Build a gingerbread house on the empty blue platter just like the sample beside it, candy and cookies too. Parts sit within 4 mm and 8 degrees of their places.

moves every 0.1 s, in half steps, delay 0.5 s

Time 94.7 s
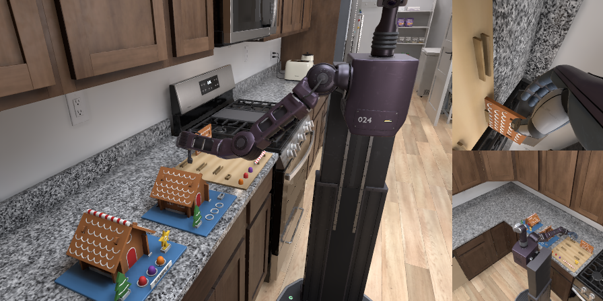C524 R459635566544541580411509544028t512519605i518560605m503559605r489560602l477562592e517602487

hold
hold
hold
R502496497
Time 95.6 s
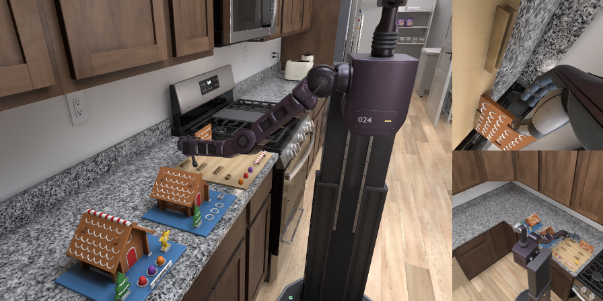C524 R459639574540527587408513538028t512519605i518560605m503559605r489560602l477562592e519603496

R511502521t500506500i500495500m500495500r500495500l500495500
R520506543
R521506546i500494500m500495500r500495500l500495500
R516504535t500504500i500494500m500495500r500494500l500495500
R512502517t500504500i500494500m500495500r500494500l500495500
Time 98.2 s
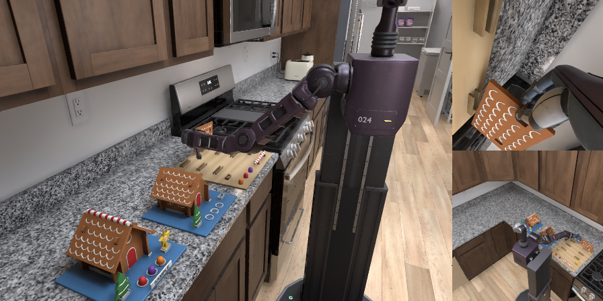C524 R462633583540528587408513538001t514532604i518546606m503544605r490542603l476541592e520603499

R490408503515474514500
R490426500518470516500
R491444496519468515500t502532481i497478489r501494497
R494454491520466513500
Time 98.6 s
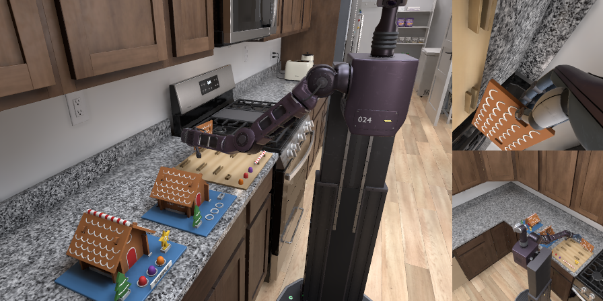C524 R462632583540528588408513537001t514532604i518546606m503544605r490542603l477541592e519602498

R499462484523464510500
R501466478521462509500
R505472471519464505500
R506476462518464499500
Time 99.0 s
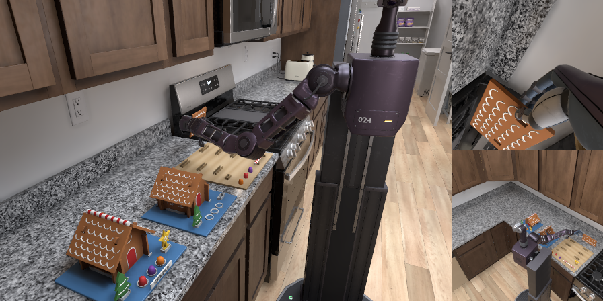C524 R459616584520522596402500520001t514532604i518546606m503544605r490542603l477541592e520604492

R511482453518464496500
R516486446520464493500t501531483i497476488r501493496
R520490437520466490500
R523492430518466486500
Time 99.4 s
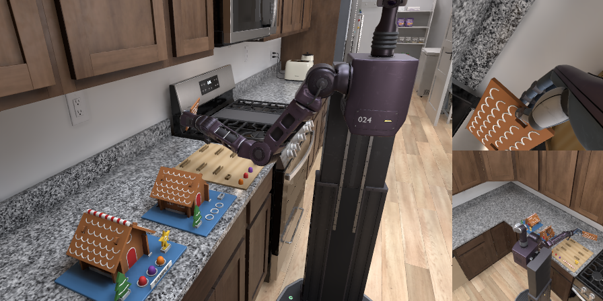C524 R457608581494508599400492494000t514533604i519547606m503544605r490542603l477541592e534613497

R528496423519468482500
R532500419519470479500
R534502413518474476500
R533504410519476475500t500531482r501495497
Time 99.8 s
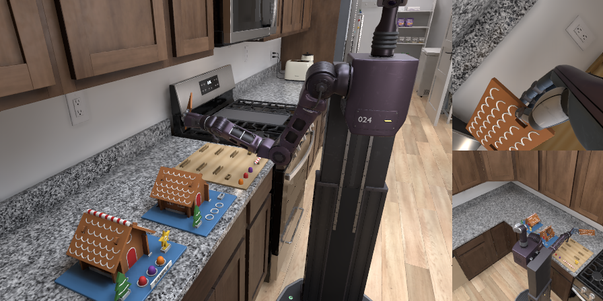C524 R458604571469496595405499469000t514533604i518547606m503544605r490541602l477541592e552618510

R535508404519478472500
R537512402519478472500
R539514399517480471500
R539516399519484469500
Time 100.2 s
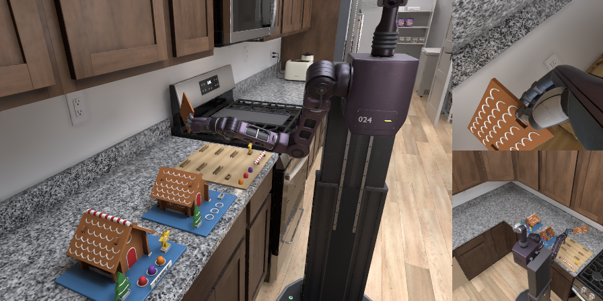C524 R463603555448490585415516450000t514533604i518547606m503544605r490541602l477541592e569617521

R539520396519486469500e492490514
R538524393519486469500e480496507
R537528392517488468500
R534532393517490468500
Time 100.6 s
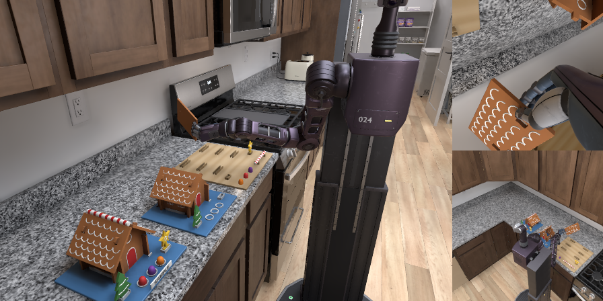C524 R470606535433491574429538441000t514533604i518547606m503544605r490541602l477541592e578612528

R530540395517490471500
R525548398515492474500e476538432
R515554414510494480500e487536428
R505552434507496488500
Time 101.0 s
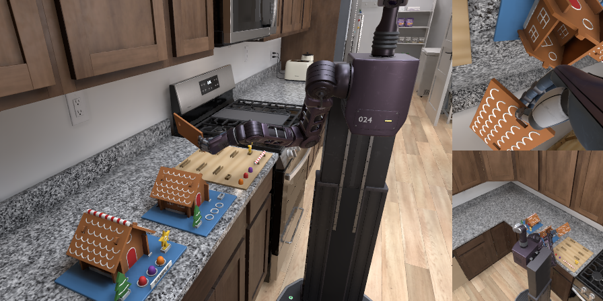C524 R478611514424499565447560440000t514533604i518547606m503544605r490541602l477541592e578611530

R501534463
R500512487501500498500
hold
Rt499531482i498476487m501493496
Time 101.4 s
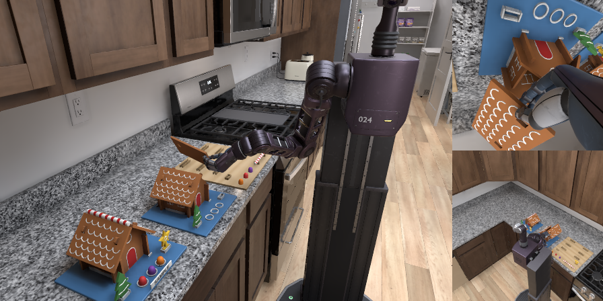C524 R483620493421508561465575444000t514533604i518547606m503544605r490541602l477541592e572617521

hold
hold
hold
R501500498
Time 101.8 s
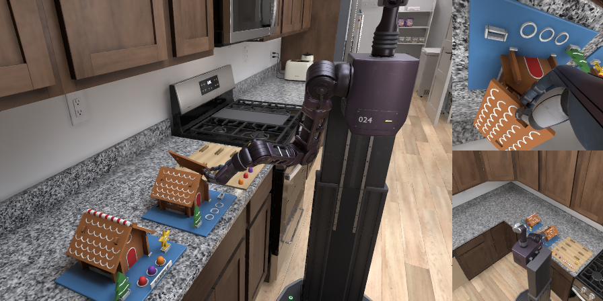C524 R484626486421509560468578446000t514533604i518547606m503544605r490541602l477541592e572620513

hold
R501500498
hold
hold
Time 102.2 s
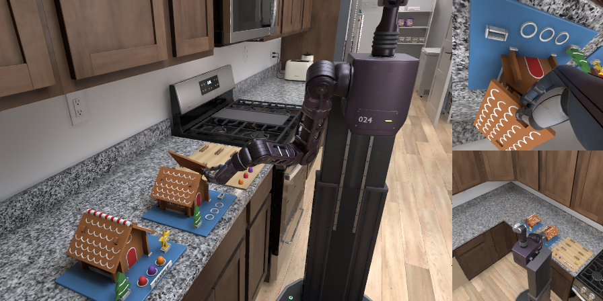C524 R483626486421509560468578446000t513532604i517547606m503544605r490541602l477541592e571620513

R503494502502494491500
R506490505505490484500e487496508
R504486508507488478500e517520445
R505488506507488478500e545540361
R505498496505492486500e539530376
R504510485504496495500
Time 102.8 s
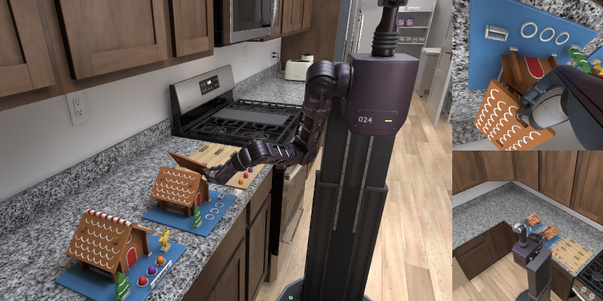C524 R483627486420510560469578446000t513532604i517547606m503544605r490541602l477541592e571620513

R496516485e498502493
R494518485e492500507
R494512488t499531483m501493497r500496498e490498513
R497508490e490498513
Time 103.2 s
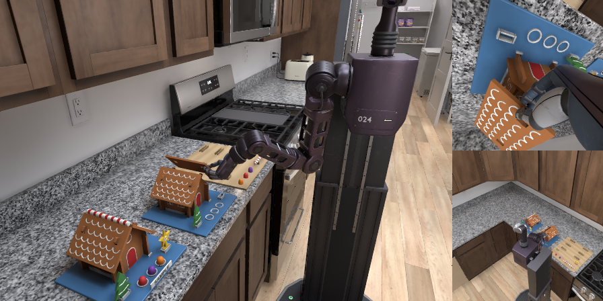C524 R484625488418520553486583447001t513532604i517547606m503544605r490541602l477541592e574623502

R500506490e492498514
R500508490e489498514
R496510489e490498513
R496510489e490498510
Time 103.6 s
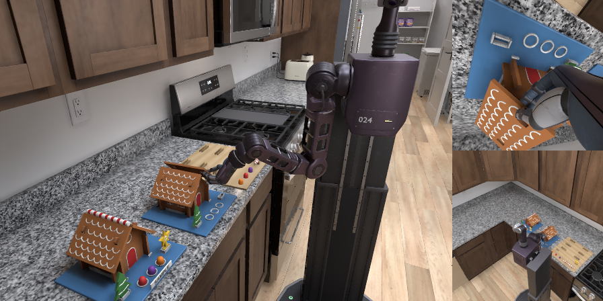C524 R483628485418520553487584448001t513532604i517546606m503544605r490541602l477541592e576625496

R499506492e492498507
hold
hold
Rt499525488i499482492m500495498
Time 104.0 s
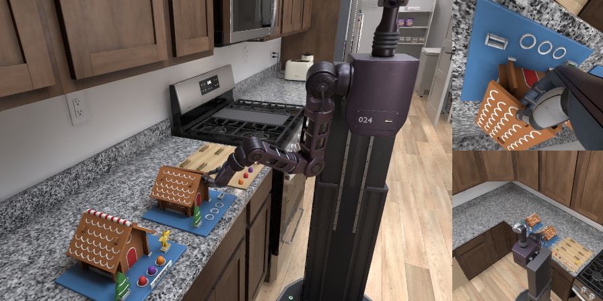C524 R482630483418520553487584448001t512532604i517546606m504544605r489542602l477541592e574624498

Rt499509497i500494498m500498499r500499499
R501500498500500500500t500499500i500501500m500501500r500501500l500501500
Rt500497500i499503500m500503500r500503500l500503500
Rt499495500i499505500m500505500r500505500l500505500
Rt499484500i500517499m500515500r500517501l500520500
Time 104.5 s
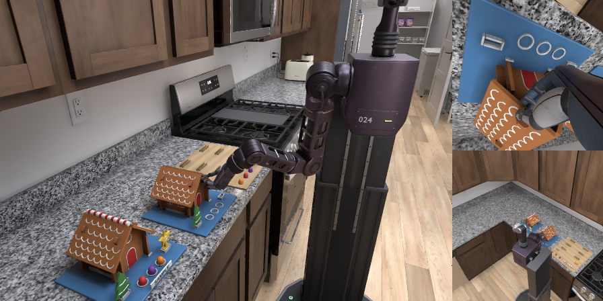C524 R482631482418520553487584447001t513532604i517546606m503544605r489541602l477541592e573624500

Rt499486500i500514499m500515500r500515500l500518500
Rt500491500i501509499r501510500
Rt500498500r501507500l501507499
Ri500499500r500505500
R504498498t500501500
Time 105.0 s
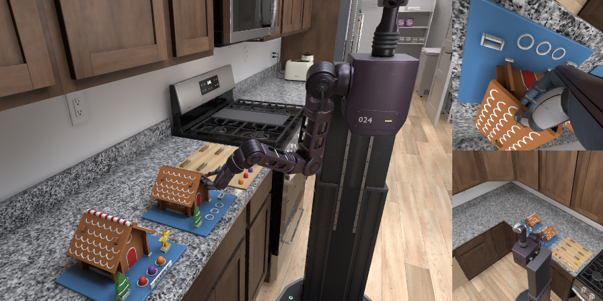C524 R482631482418520553487584447008t513528604i517550606m503547605r489544602l477544592e573624500

R514498491
R528496483e512498504
R543494473
R550494470
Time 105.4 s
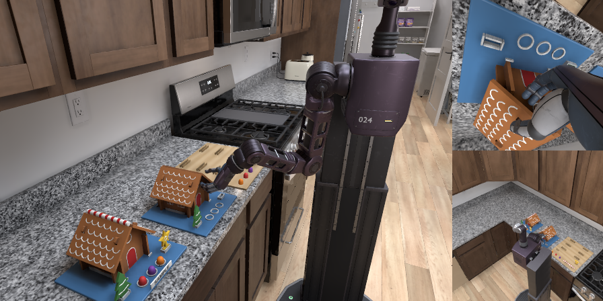C524 R482631482418520553487584447034t512516605i518563605m503562605r490559602l477562592e573624500

R534496478
R514498491
Re503502492
hold
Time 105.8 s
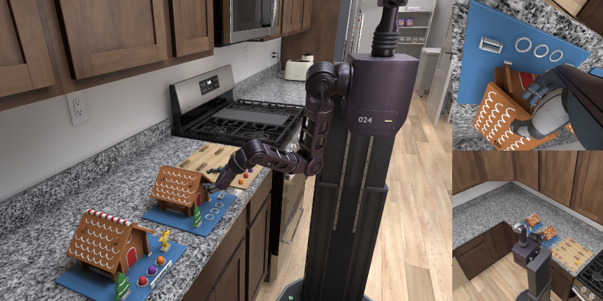C524 R484631481418520553487584447033t512516605i517562605m503562605r489563602l477564592e574624500

hold
hold
B500501497
B500503489
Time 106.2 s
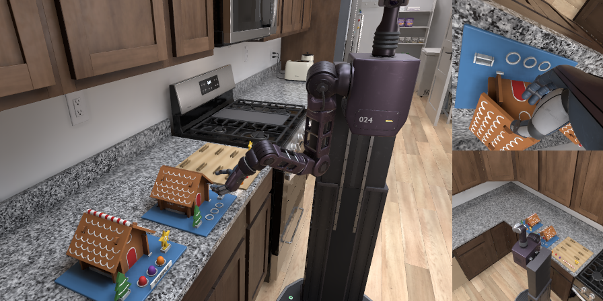C524 R491630477418520553487584447033t512516605i517562605m503562605r489563602l477564592e579624498

B500507476
R504498498 B499511463
B499515452
B499518442
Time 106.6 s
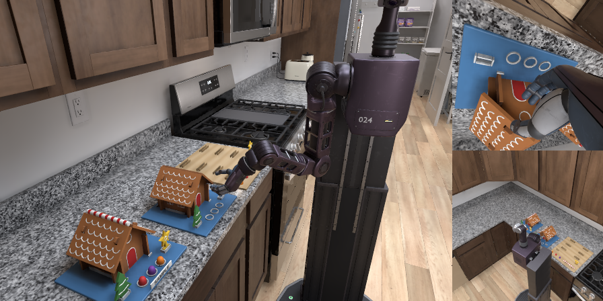C524 R491630477418520553487584447033t512516605i517562605m503562605r489563602l477564592e579624497

B500521434
B500522428
B500523424
B500524420
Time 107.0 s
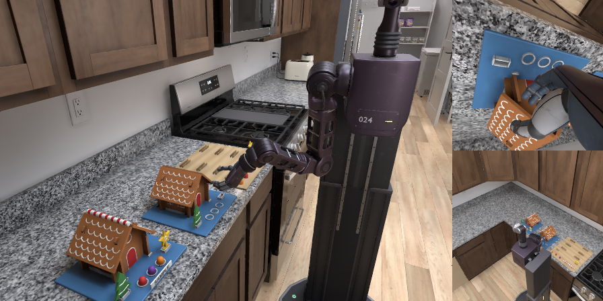C524 R493630486422520560483584449033t512516605i517562605m503562605r489563602l477564592e582624499

B500524421
B500524422
B500522427
B499520434
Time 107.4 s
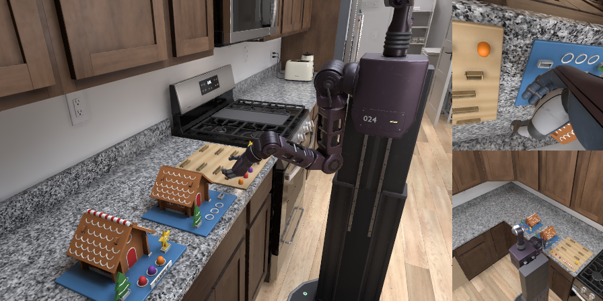C524 R503630508435520574473584453033t512516605i517562605m503562605r489563602l477564592e592624503

B499518442
B499515452
B500511462
B500508474
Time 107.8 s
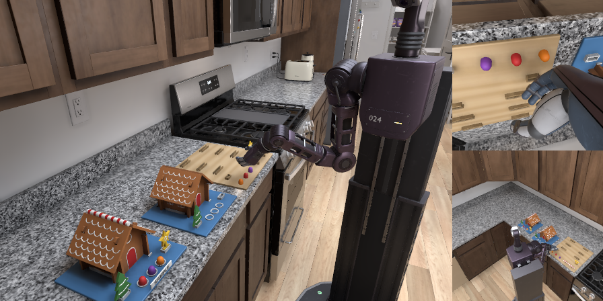C524 R520630531454520586463584461033t512516605i517562605m503562605r489563602l477564592e605624506

B500504487
hold
hold
hold
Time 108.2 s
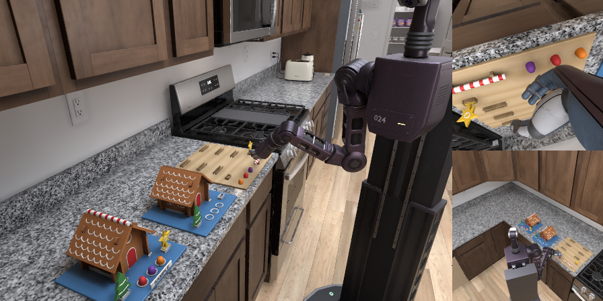C524 R534630545468520593457584467033t512516605i517562605m503562605r489563602l477564592e615624506

hold
hold
Ri500501500
Rt500496500i500506501m500495497r500498499
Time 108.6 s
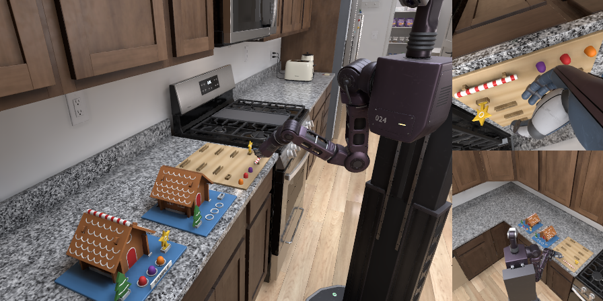C524 R538630547472520594456584469033t512516605i517562605m503562605r489563602l477564592e618624505

Rt500487501i498515501m501484487r501486493l501492499
Rt500479500i496522500m501476471r502473477l503478490
Rt500478498i496520497m501481466r502474461l505469473
Rm501491472r502487465l504478463
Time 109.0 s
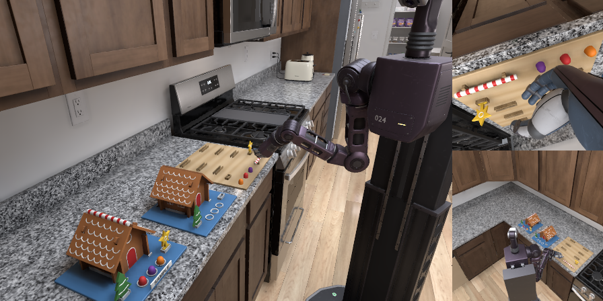C524 R537630547472520594456584469033t512516605i517562605m503562605r489563602l477564592e618624505

Rm501498488r501497480l501491470
Rm501499495l500500485
Rt501498500m500500497r500500496l500501495
hold
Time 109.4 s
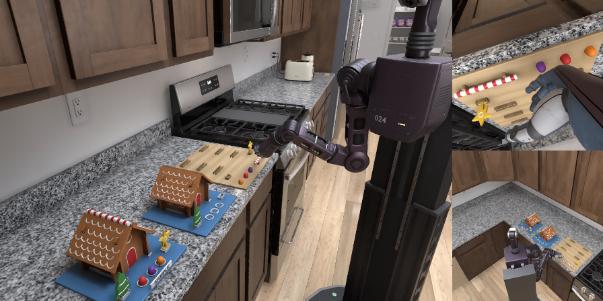C524 R537630547472520594456584469048t512501605i515581606m504541584r490541587l479548586e618624505

hold
hold
Re497502490
Re493502472
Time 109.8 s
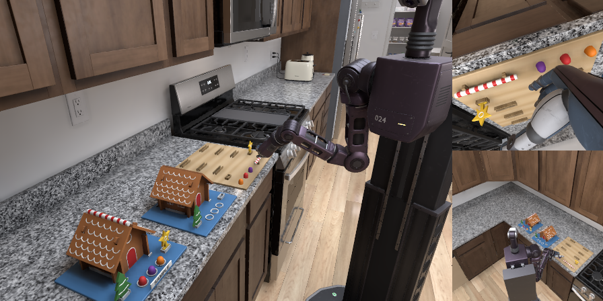C524 R537630547472520594456584469058t512490603i513585605m505536564r492533559l482533551e618624505

Rt500501501i500501500e490502457
R504498511497498508500t500512501i500488500e499500464
R509496532493496520500e519496495
R513510552488494529500t500513500i500490499e543492520
R513538565487494533500t500511500i500490500e546490515
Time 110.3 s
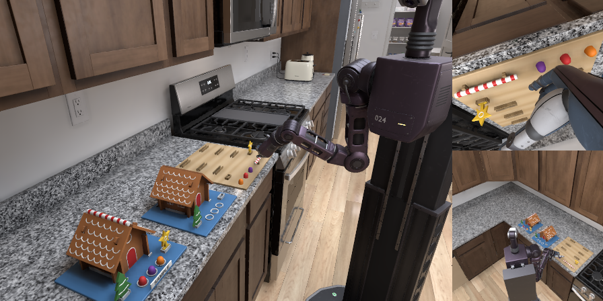C524 R537630547472520594456584469059t513489603i513585605m505536562r492534556l482533550e618625505

R511550561487500533500t499513500i499489500e531492499
R506542542487510530500t500512500i500495500e515496494
R497526523485520526500t500503500i500496500e501500496
R493516512485524524500t500502500e489502494
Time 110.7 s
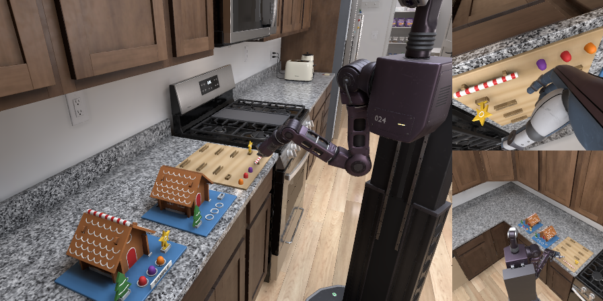C524 R538630550469521593451580466045t513498605i513575606m505536562r492534556l482533550e619625499

R491506506486526522500t500502500e480504487
R492500501487528520500t500505499i500494499r500500499e475506481
R491496498487530520500t501517497i502482496m500500498r500500498l500500498e470506477
R491494496487530518500t500506499i500493499m500501500r500500499l500500499e465506476
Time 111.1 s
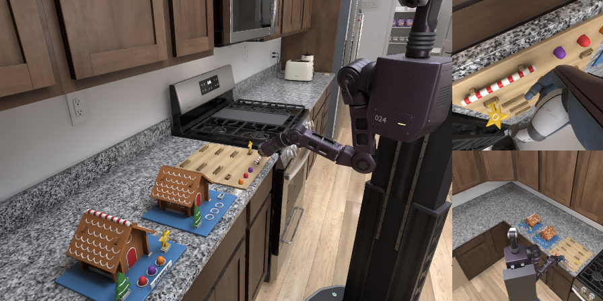C524 R540638562465522591434564460025t513512605i512564605m505536562r492534556l482533550e625623500

R491492496487532518500t499497501i499506501m500500501l501500500e464504475
R491490496487532518500r500500501e463504477
R491490496487530518500l500500501e463502479
R492492494485530516500i500502500e462502481
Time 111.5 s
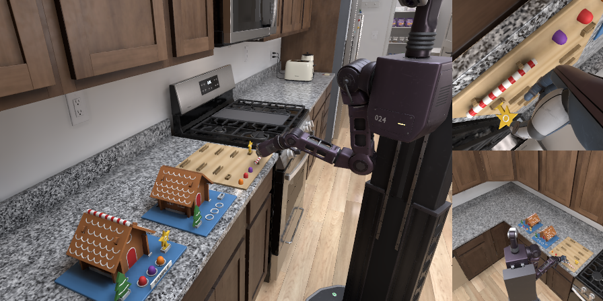C524 R539640564478527594419548467021t513516604i513562605m505536562r492534556l482533550e622624498

R492492494485532516500e462500484
R492492494487532518500e464500485
R492492494487532518500e466500489
R492494494487532518500e466500492
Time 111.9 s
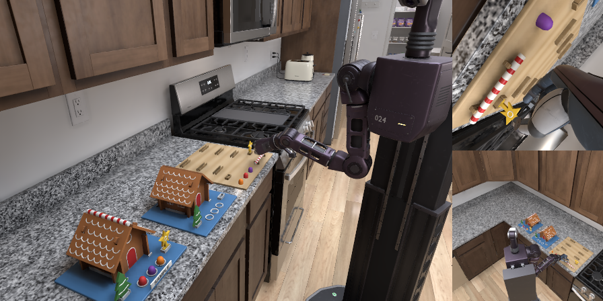C524 R537639564495535594408534483017t512519604i513560605m505536562r492534555l482533550e615625493

R494496495487530518500e468498496
R495500496488530516500e471498498
R498504499487530518500e476498502
R499510502487530518500e480500507
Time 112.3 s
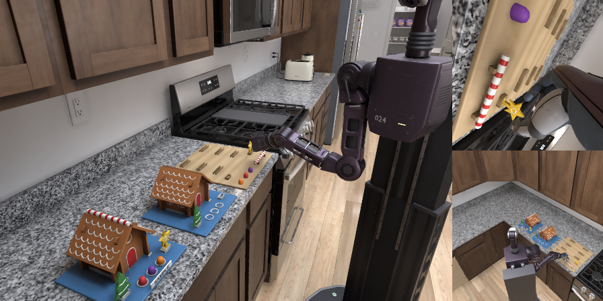C524 R536638563511545589402522501020t512517605i513562605m505536562r492534556l482533550e607625489

R501520506487528518500e488500513
R501528508489524517500e497502518
R502522507493516512500e504502515
R503510502
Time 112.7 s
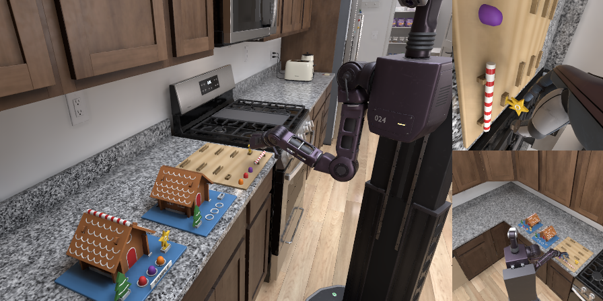C524 R535637562523555580403511521020t512517605i513562605m505536562r492534556l482533550e601625488

hold
hold
hold
R504520508t501506500i500495500e513504520
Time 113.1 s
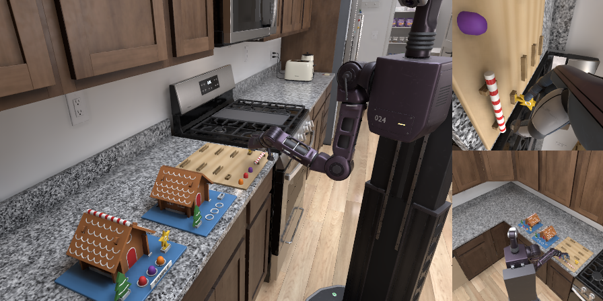C524 R535642563531565569408502539020t512517605i513562605m505536562r492534556l482533550e598625490

R507540518e524506538
R507540520t501506500e528504546
R506528515t500505500i500495500e524502541
R505516506t500504500i500495500e515500526
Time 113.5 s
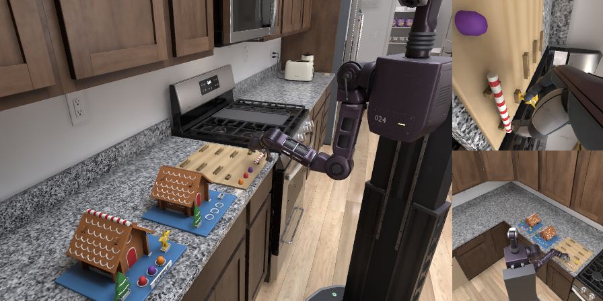C524 R535643564531567567409500542020t512517605i513562605m505536562r492534556l482533550e599625491

Rt500504500i500495500
Rt500505500i500495500
Rt499505500i500495500
Rt500505500i501495500
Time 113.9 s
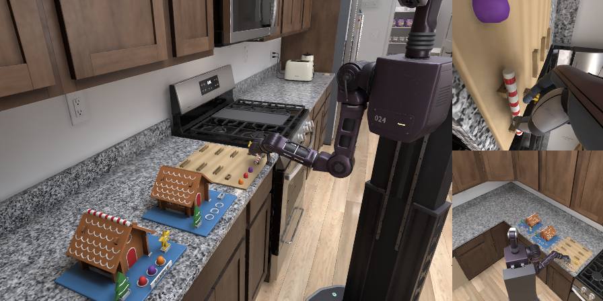C524 R536650567531567568409500542011t513523605i513557605m505536562r492534556l482533550e602626497

Rt500500499i501494500
Rt501505498i501496498
Rt501510497i501492497m500500498r500500498l501500498
R501490498t502516495i502489495m500500497
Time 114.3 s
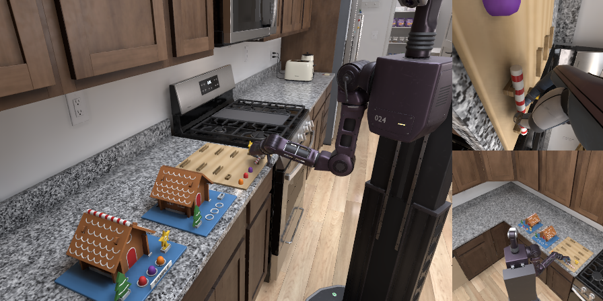C524 R537651568531567568409500542004t513528605i513551605m505536562r492534556l482533550e605626500

R501476498t501514496r500500497e505500516
R500464497m500500497l500500498e507500528
R500460497t501509497i501492497m500500497r500500498e503500525
R501472498t501505498i500495498r500500498l500500498
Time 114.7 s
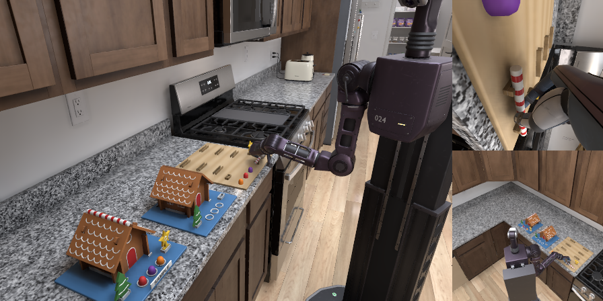C524 R537651568531567567409500542002t513528605i514549606m505536562r492534555l482533550e604626500

R501488498m500500497r500500498l500500498
Rr500501498
Rl500501499
hold
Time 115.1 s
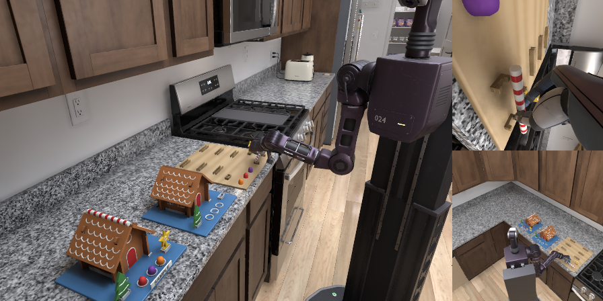C524 R537646568531567568409500542000t512530605i514549605m505536559r492534553l482533547e605626503

R492490491502492501500
R477472477502478504500
R459458464504466508500
R448456453504462508500
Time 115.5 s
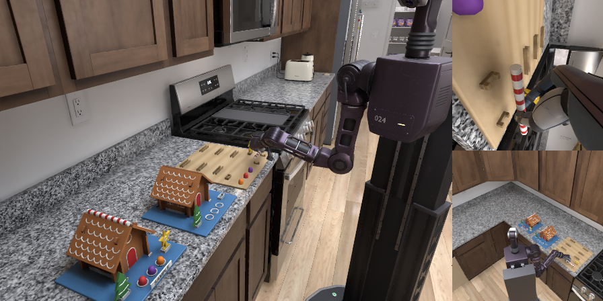C524 R537644568531567567409500542001t513529604i513549605m505537555r492534550l482533545e605626504

R440460444504460508500
R433464439505460506500t501506499m500500501
R430464434505462506500t501507498i501493498e483496532
R428464430502462507500t502506499i501494499m500501500r499501500e478488561
R430466427504462505500t501507498i501493498e473484575
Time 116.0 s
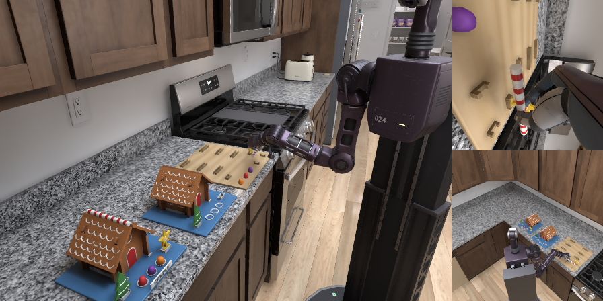C524 R532639564520567572405497530001t513529604i513549605m505537555r492534550l482534545e607626506

R431466425502462504500t501508498i501492497r500501499e462482564
R431468422502462501500t501509497i501490496m500500499r500501498l500501499
R430468420502462501500t501511497m500500498
R430466417502462501500t501512496i502489496l500501498
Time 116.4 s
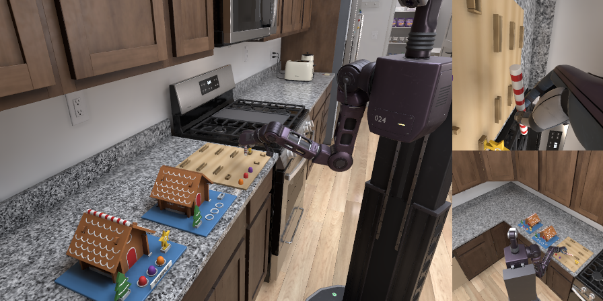C524 R518631552496564576400492502001t513529604i513549605m505537556r492534550l482534545e605625510

R432466418502462501500t501513496r500500499
R433468419501462498500i502488496m500500499
R435470418501462496500
R436472416501464496500
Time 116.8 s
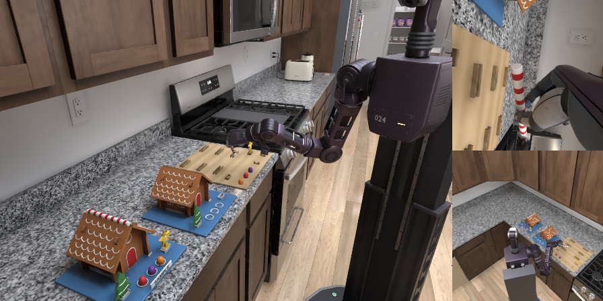C524 R503624537475563574404490476001t513529605i513549605m505537555r492536549l482534545e597622521

R435472413501464496500e422464506
R438474413502462494500
R438478413500462493500
R441484412500462493500
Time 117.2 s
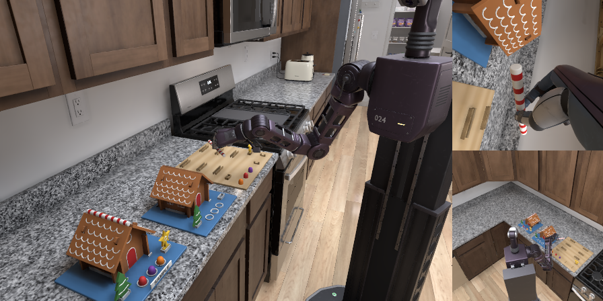C524 R488618520456561565413490451001t513530604i513549605m505537553r492536548l482535543e584619523

R446492416502462491500
R456508429502464491500
R468526446500468493500
R483528469498476496500
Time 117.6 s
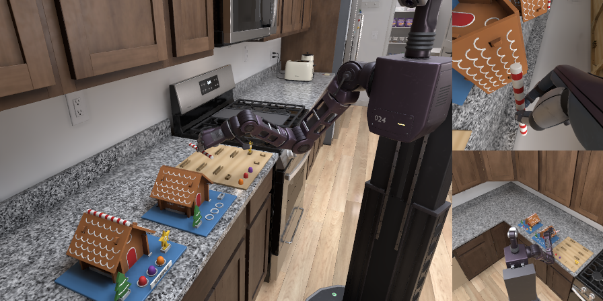C524 R474612503443562554428495430001t513530605i513549605m505537553r492536547l482535543e568612523

R494516488498488499500
Rt502510497i502489496
Rt501506498i501493497
Rt501505499i501494498m500500501r500500501l501499501
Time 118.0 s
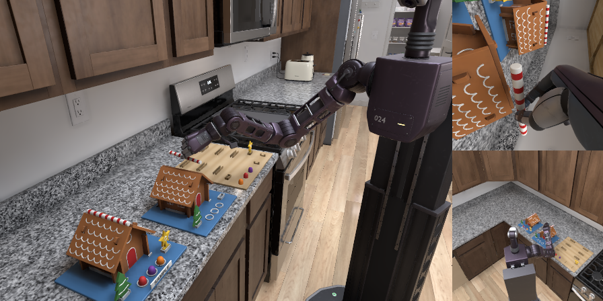C524 R463612485435566539449500414001t513530605i513549605m505537553r492536547l482535543e556604519

Rm500500502
Rr500499502l500499502
R504498498m500500502
R506498499
